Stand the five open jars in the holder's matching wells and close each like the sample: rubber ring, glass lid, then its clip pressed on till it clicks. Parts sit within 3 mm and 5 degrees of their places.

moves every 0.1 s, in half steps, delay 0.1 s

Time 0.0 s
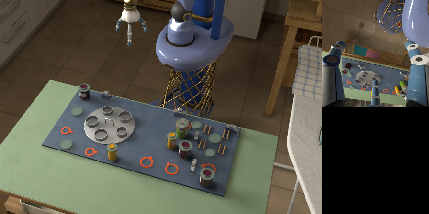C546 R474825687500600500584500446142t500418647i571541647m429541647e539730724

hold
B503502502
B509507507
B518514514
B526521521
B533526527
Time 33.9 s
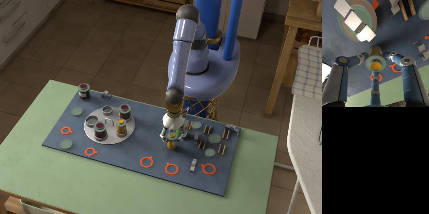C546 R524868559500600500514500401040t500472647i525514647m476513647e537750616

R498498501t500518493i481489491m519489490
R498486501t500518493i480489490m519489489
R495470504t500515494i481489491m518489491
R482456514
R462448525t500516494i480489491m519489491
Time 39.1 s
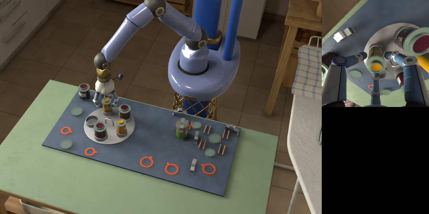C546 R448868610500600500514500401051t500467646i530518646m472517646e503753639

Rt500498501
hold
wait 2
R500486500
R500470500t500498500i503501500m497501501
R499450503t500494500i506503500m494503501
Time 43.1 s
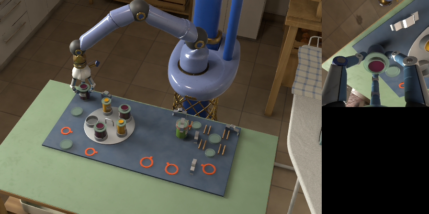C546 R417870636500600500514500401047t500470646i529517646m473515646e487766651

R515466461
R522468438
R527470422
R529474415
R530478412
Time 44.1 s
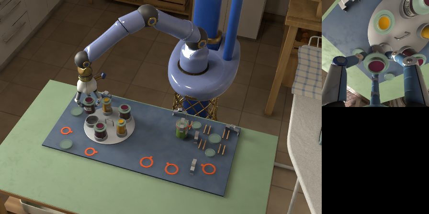C546 R430859599500600501514501401047t500470646i528517646m473515646e495763635

R512512467
R505514484
hold
R500500500498500501500
hold
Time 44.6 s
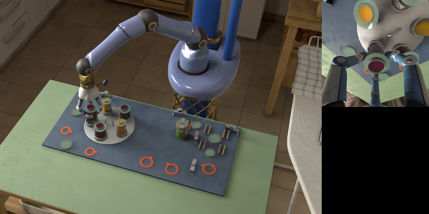C546 R432861592500600500514500401047t500470646i529517646m473515646e496766631

hold
hold
R499506503
R499514503
R498516501i474481487
R500516500
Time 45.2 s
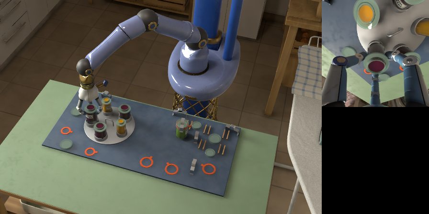C546 R431863593500600500514500401047t500470646i529517646m473515646e495767630

R500518500
R500524500
R500524500
R500518500
R500508500
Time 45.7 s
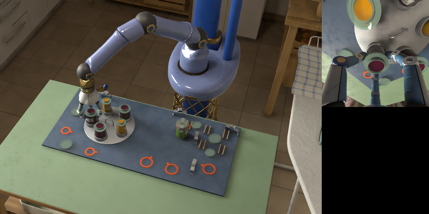C546 R431869593500600500514500401047t500470646i529517646m473516646e494769630

R501502502
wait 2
R500502500t500517494i479486491m520488491
Rt500506498i493495498m507496498
Rt500499500i501500500m499500500
Rt500499500i501500500m499501500
Rt500498500i501501500m499501500
Rt500498500i501501500m498501500
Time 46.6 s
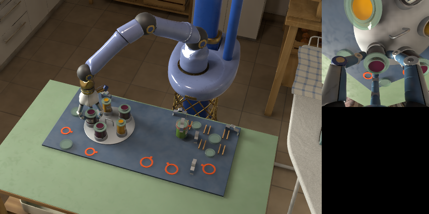C546 R431870593500600500514500401051t500468646i531518647m471517646e493769630

Rt500494500i504502500m495502500
Rt500492500i506503500m493504500
Ri504502500m495503500
Ri501501500
hold
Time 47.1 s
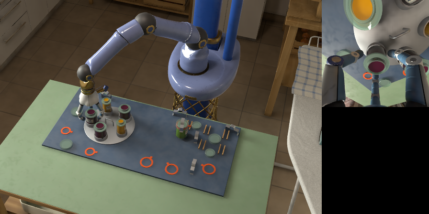C546 R431870593500600500514500401066t500459647i536521647m465520646e493770629

hold
R500484500
R500464500
R502442499
R500430500
R500440500
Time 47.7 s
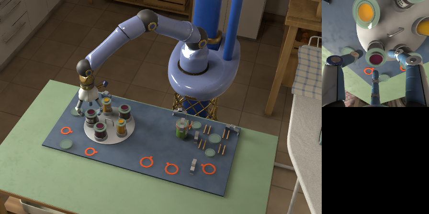C546 R431859593499600500514500401066t500459647i535521647m465521646e496765631

R501458502
R500478500
hold
R500500500
hold
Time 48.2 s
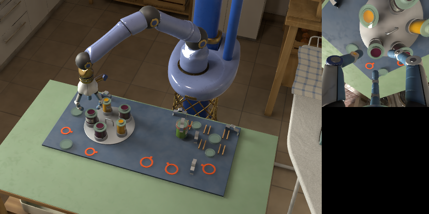C546 R431854593500600500514500401066t500459647i535521647m465521646e497763632

hold
Rt500494502i505503502m495503502
Rt500481503i517509503m483510503
Rt500468502i528516502m472516502
Rt500468499i530517498m471517498
Rt500480498m480512497
Rt500488497
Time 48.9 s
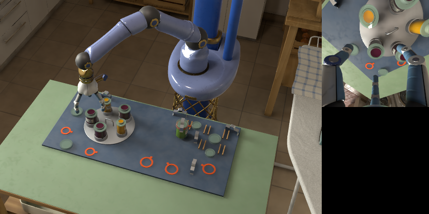C546 R431854593500600500514500401125t500429649i561535650m439535650e497763632

Rm496502499
hold
R502498499t500506500i498499500m502499500
R509496495t500513500i493496500m507496500
R520492489t500512500i490494500m510494500
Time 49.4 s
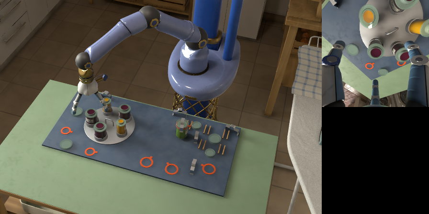C546 R432854593500600500514500401142t500418647i570540647m430541647e497763632

R538494481t500509499i491495499m509495499
R553496474t500506499i491495499m508495499
R565500466t500505500i491495500m509495500
R572502462t500505500i490494500m510494500
R575504460t500506500i489494500m510494500
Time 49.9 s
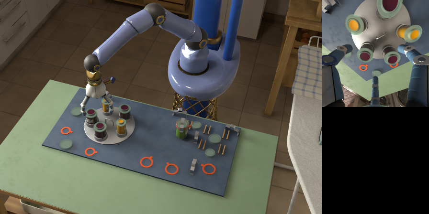C546 R444853586499600500514500401111t500435647i554531647m445532647e506757630

R578506462t500507500i490494500m510494500
R576508462t500508500i490494500m510494500
R575508460t500508500i490494497m510494498
R575508460t500508500i490494493m510494494
R576510462t500508500i490494489m510494490
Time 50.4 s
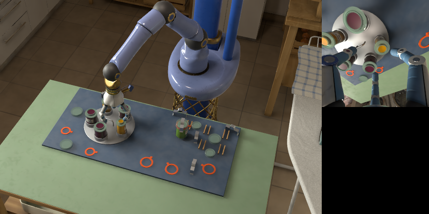C546 R464855575499600500513500401079t500446647i538522645m461523646e515752626

R576510462t500509500i489494489m511494488
R575510460t500511494i490494492m510494491
R575510460t500512490i490495496m510495495
R575510460t500512488i491495499m509495499
R576510462t500512491i496497500m505497500
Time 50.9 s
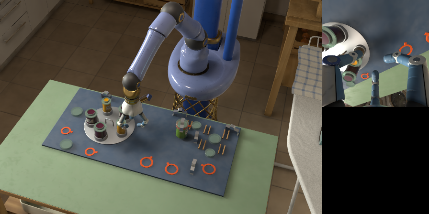C546 R483858565499600500514500401047t500461641i524514633m475514633e522751622

R576512462t500509495i496497500m504497500
R574512463t500507498i497498500m504498500
R575512460t500505500
R575510460t500504500i498499500m502499500
R575510460t500506500
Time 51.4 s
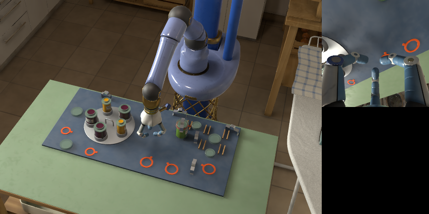C546 R505861553499600500514500401026t500476633i517509633m483510633e532753615

R574512463t500502499i497499498m503498498
R576514462t500506497i492496495m508495495
R575512460t500499500i499500500m500499500
R574514461t500503499i497498498m503498498
R574514461499500498500t500500502i504502503m496503503
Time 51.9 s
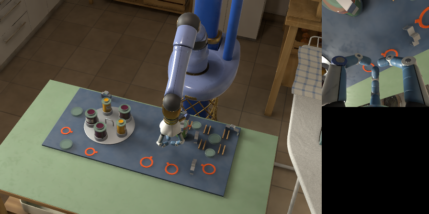C546 R523864544499600500514500401015t500481631i512507630m488507630e538756609

R576514462m497502502
R576514462
R576516462500500500500
R574516463
R574518463
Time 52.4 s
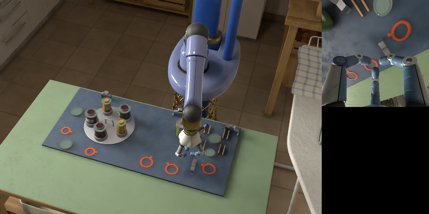C546 R543868533500600500514500401020t500481633i515509633m484509633e547763602

R574520461
R570524464
R561528469
R549530476
R530528484
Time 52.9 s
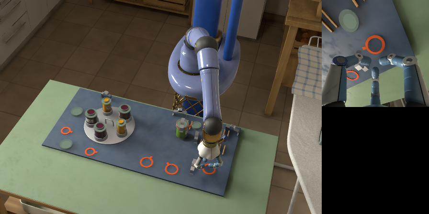C546 R563875522500600501514501401020t500481633i515509633m484509633e558775593

R514524491
R506514498
hold
hold
R498500501
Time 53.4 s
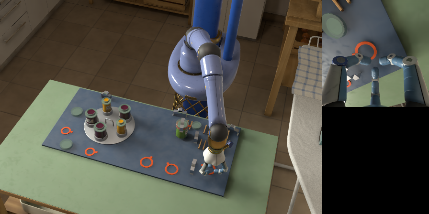C546 R566879521500600500514500401020t500481633i515509633m484509633e559778592

hold
hold
hold
R499514503
R499528503
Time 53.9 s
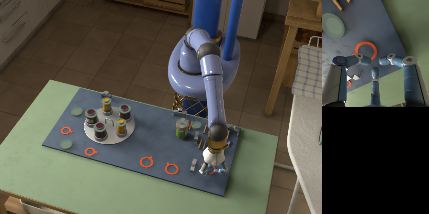C546 R566880521500600500514500401020t500481633i515509633m484509633e559778592

R498530501
R500524500
R500516500
R500510500t500504500i498499500m502499500
R500504500t500506500i496497500m504497500
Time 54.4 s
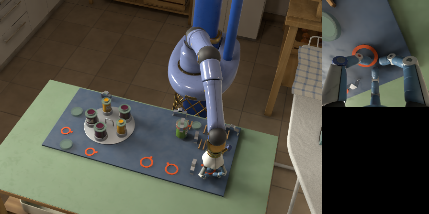C546 R565886521500600500514500401020t500482633i515509633m484509633e559782590

R500502500i496497500
Rt500505500i495497500m504497500
Rt500504500i495498500m505498500
Rt500504500i495498500m505498500
R501498502t500501499i499499499m501499499
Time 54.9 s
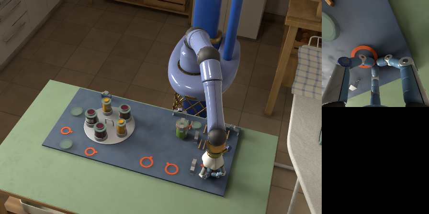C546 R565886521500600500514500401007t500488634i510506634m490506634e559782590

Rt500503497i497497496m503497496
Ri496496495m503497495
R498498501t500505497i495496496m504496496
Rt500504498m504496498
R500494500i496496497m503496498
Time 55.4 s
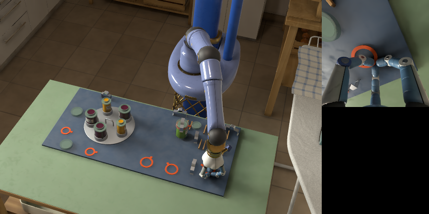C546 R565886521500600500514500401007t500488633i509506632m491506632e559781590

R500490500
R500484500
R500480500
R500486500
R500494500
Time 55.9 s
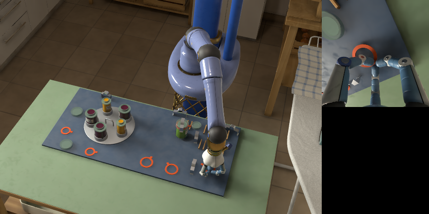C546 R565882521500600500514500401006t500488634i508506632m491505632e559779591

Rt500505496i498496498
hold
R500498500
R499486503
R493470504t500506496m501496498
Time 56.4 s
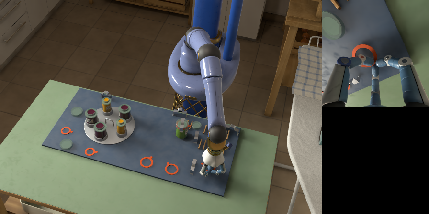C546 R565882521500600500514500401006t500488633i508505632m491505632e559779591

R480452515497500499500
R464444526
R443446544497500499500
R427456554498500501500
R417464561498500501500
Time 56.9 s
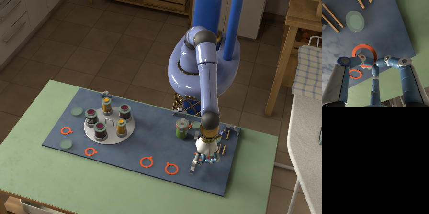C546 R554869530501600497514497401006t500488634i508505632m491505632e552763601

R415472562498500501500i499496499m501496499
R413478562498500501500
R413480562
R414482564499500498500
R416484564497500499500
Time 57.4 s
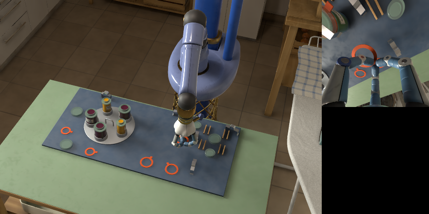C546 R531863547501600494514494401006t500488634i508505633m491505633e541751614

R414486564
R413488562
R413488562498500501500
R414488564
R414488564498502501500
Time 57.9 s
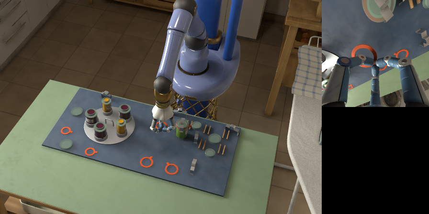C546 R509859565501600491514491401006t500488634i508505633m491505633e532744627

R413492562
R414492564497500499500
R414494564
R412496565498500501500
R413498562498500501500
